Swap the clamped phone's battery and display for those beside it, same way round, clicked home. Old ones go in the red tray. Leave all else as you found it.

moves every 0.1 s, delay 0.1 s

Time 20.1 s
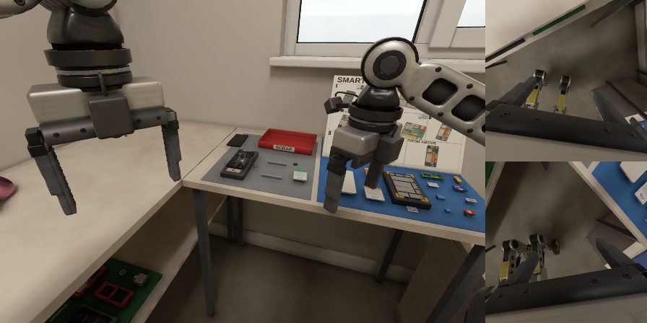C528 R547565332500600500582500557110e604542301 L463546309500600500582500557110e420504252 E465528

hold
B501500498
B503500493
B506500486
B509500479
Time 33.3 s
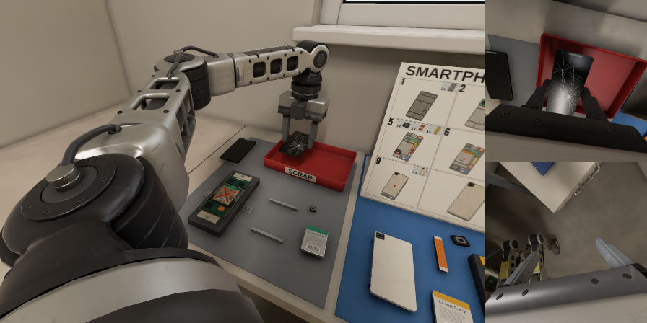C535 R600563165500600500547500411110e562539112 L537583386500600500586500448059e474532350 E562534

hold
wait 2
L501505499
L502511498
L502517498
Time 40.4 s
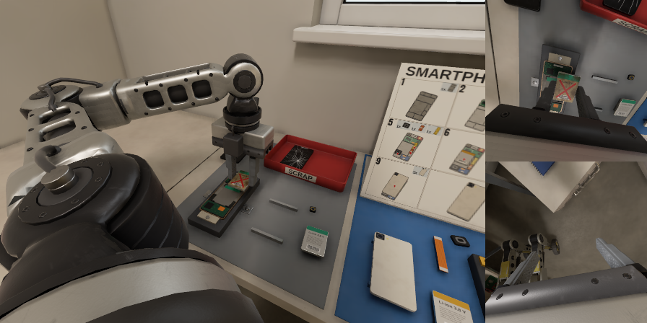C535 R600563165500600500547500411110e562539112 L504583349500600500588500452039e434539338 E562534

L545497519500502500500
L546499519
L545500520501501499500
L545500520501501499500
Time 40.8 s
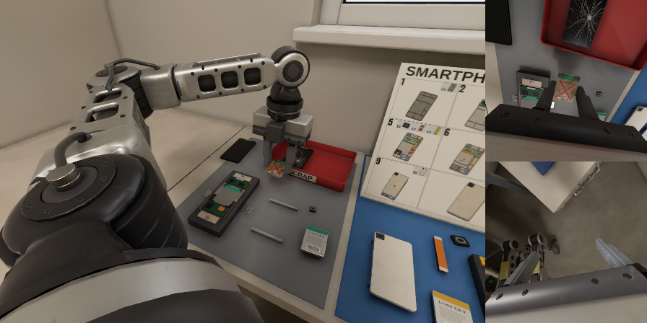C535 R600563165500600500547500411110e562539112 L522582357499600499587500450039e449536345 E562534

L544500520e543491509
L542501519501502500500
L538500517
L531502514
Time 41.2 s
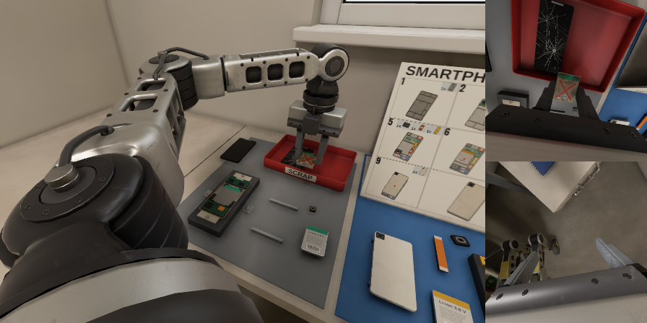C535 R600563165500600500547500411110e562539112 L543582366499600500586501449039e473532350 E562534

L524503511500501499500
L514504507
L506504503
L502502501
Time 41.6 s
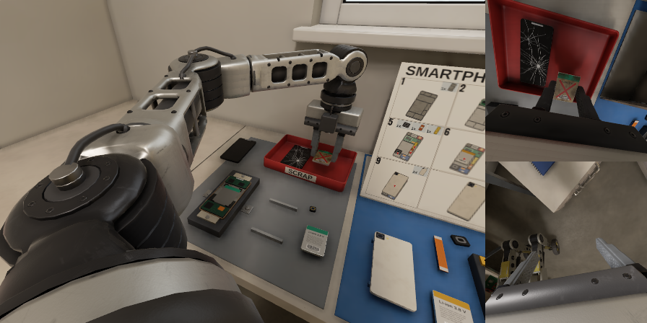C535 R600563165500600500547500411110e562539112 L550583369500600500585500448039e480532350 E562534

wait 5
L499500500
hold
hold
hold
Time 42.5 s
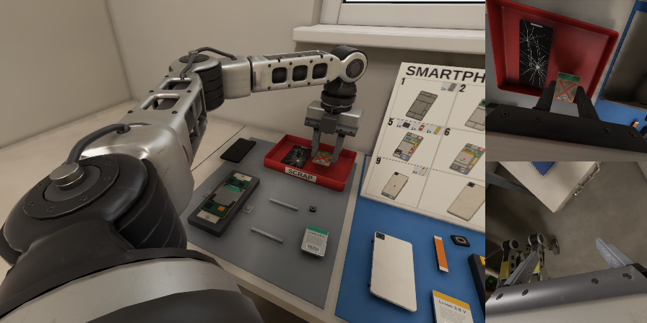C535 R600563165500600500547500411110e562539112 L550584369500600500585500448039e480532350 E562534

L500505501
L500511501
L501517501
L501519501
L500517500
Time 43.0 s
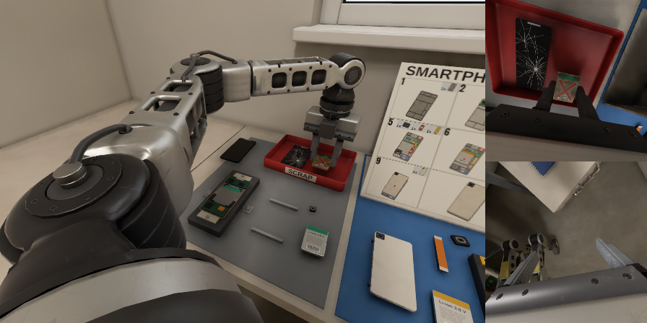C535 R600563165500600500547500411110e562539112 L550589369500600500585500448039e480535350 E562534

L500514500
L500509500
L500505500
L500502499
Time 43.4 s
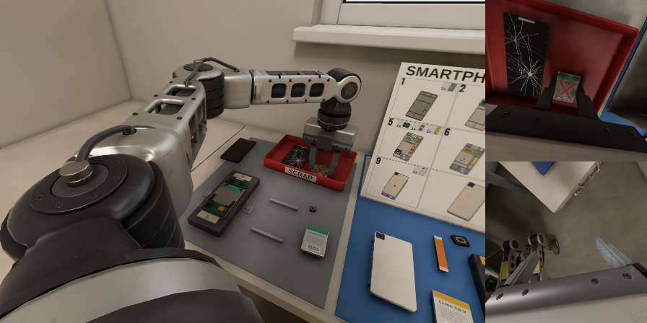C535 R600563165500600500547500411110e562539112 L550594370500600500585500448039e480536350 E562534

hold
L500501500
hold
L500501500500499500519
hold
L500501500500500500500
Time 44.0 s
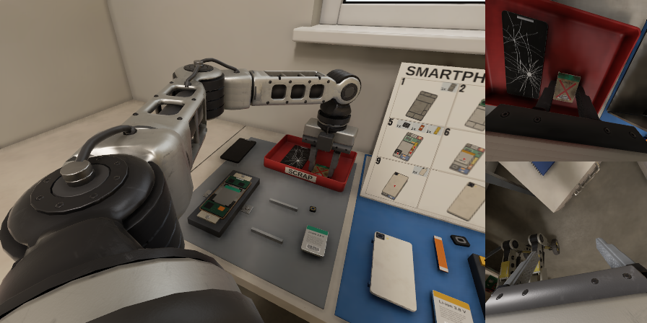C535 R600563165500600500547500411110e562539112 L550595369500600500586500448043e481536350 E562534

hold
L500499500
L500494500e501495500
L500487499e500493500
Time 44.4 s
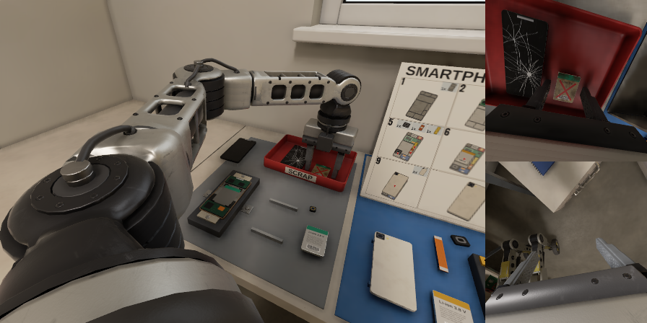C535 R600563165500600500546500411110e562539112 L550595369500600500586500448058e480536350 E562534

L497478491500499500500e495492500
L493473480e488492500
L489477466500498500500e483494500
L485484456500497500500e481497500
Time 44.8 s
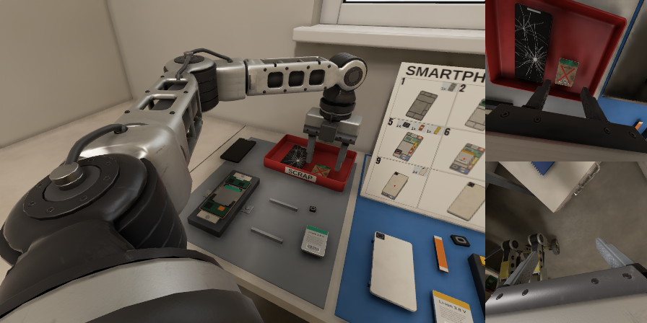C535 R600563165500600500547500411110e562539112 L547584361500600500587500450058e476532350 E562534

L483491451500497500500e481498499
L483497449499497500500
L483500449499497500500
L483501450499496501500
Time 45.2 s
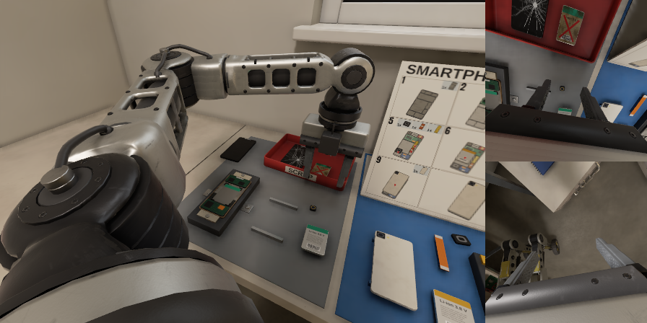C535 R600562165500600500547500412110e562539112 L540581339501600501589500454058e468532350 E562534

L484504451499496501500
L485507455499497500500
L488511464499498500500
L492513474499498500500
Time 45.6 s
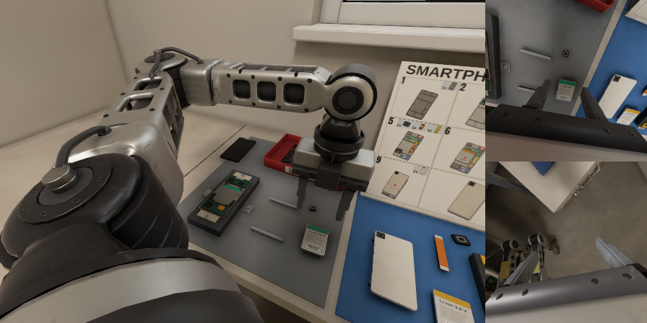C535 R600562165500600500547500411110e562539112 L534583321500600500591500458058e467532350 E562534

L496512485
L498510494500499500500
L500506499
hold
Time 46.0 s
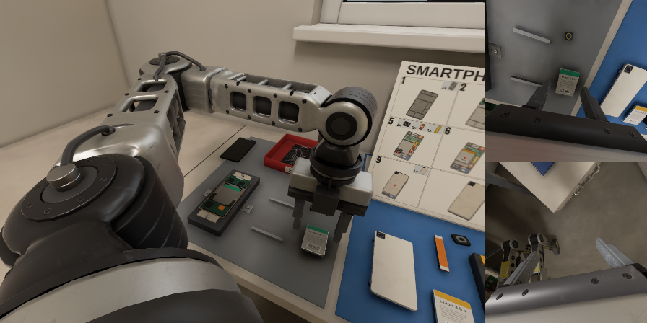C535 R600562165500600500547500411110e562539112 L532588316500600501592500460058e468533350 E562534

hold
L500503500500500500497
L501507500
L501510500500501500500
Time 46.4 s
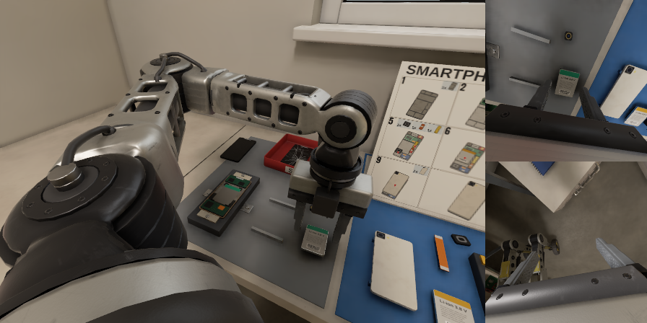C535 R600562165500600500547500411110e562539112 L532589316500600500592500460055e468533350 E562534

L501509500
L501507499
L500505500
hold
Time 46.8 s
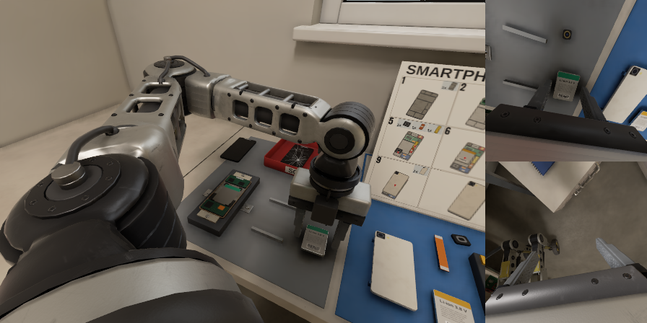C535 R600562165500600500546500411110e562539112 L532593316500600500591500459055e469535350 E562534

L500500500
hold
hold
L500500500500500500460
L500500500500500500460
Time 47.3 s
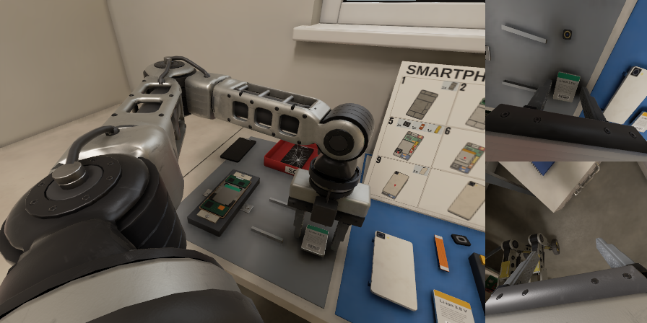C535 R600562165500600500547500411110e562539112 L532593316500600500591500459039e469535350 E562534

L500500500500500500461
hold
L500499500
L500494500
L498488501
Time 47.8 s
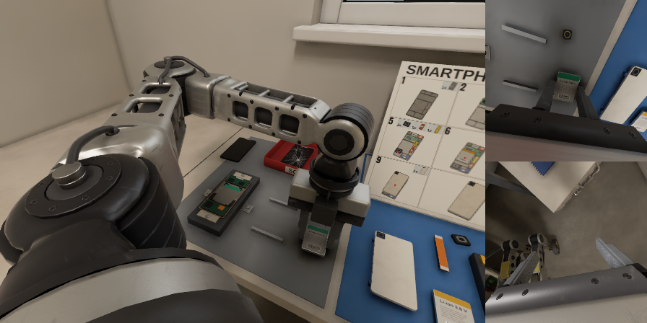C535 R600562165500600500547500411110e562539112 L532592316500600500591500459039e469535350 E562534

L492480505
L483475511500501500500
L472480519500502500500
L462488526500502501500
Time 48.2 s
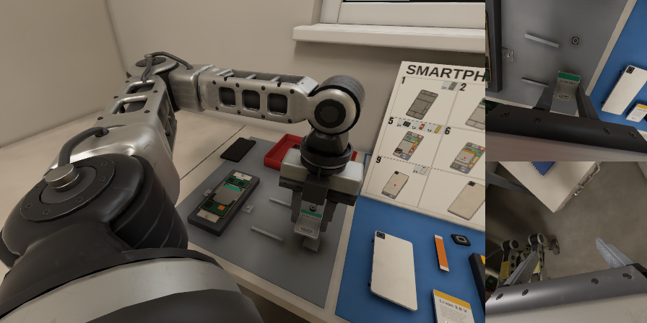C535 R600562165500600500547500411110e562539112 L527583319501600501591499458039e463533349 E562534

L457495529
L457499528500502500500
L458500528500502500500
L459501528500502501500
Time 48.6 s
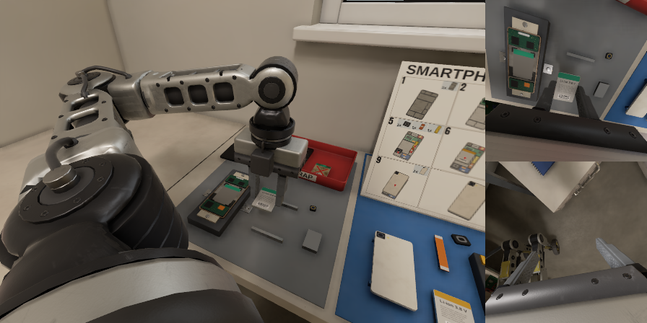C535 R600562165500600500547500411110e562539112 L508581332501600500590499455039e440538341 E562534

L464504524
L470506520e477510479
L478509515501501500500
L486512510500502500500
